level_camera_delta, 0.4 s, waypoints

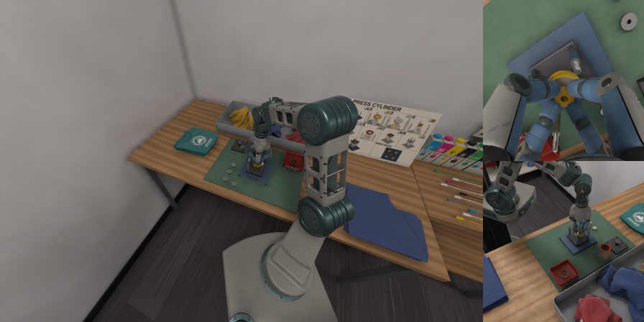R 85 620 541, 0 100 0, 17 0 99, 18, tips 0 -18 158, 20 0 158, 0 19 157, -17 0 158. Base. Camera 733, 0 76 65, 100 0 0

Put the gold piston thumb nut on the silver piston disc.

R500500500500566500485t500512494i480499490m500483491r519499489 B500500500
